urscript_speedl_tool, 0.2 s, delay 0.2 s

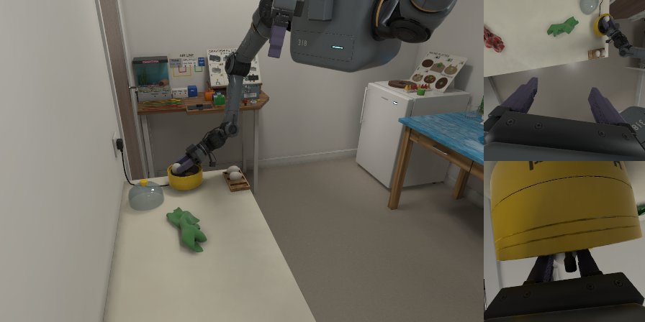R -283 678 1285, -79 45 -42, 47 0 -88, 42. L 82 117 873, -15 97 18, 9 -16 98, 94. Base. Camera 760, 0 45 89, 100 1 0

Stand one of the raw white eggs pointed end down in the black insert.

speedl(in_tool([-0.005, -0.004, -0.013, 0.00, 0.00, 0.00]), a=5) # right
rq_move(99) # right
speedl(in_tool([0.000, 0.000, 0.000, 0.00, 0.00, 0.00]), a=5) # left
rq_move(0) # left
set_base([0.000, 0.000, 0.00])
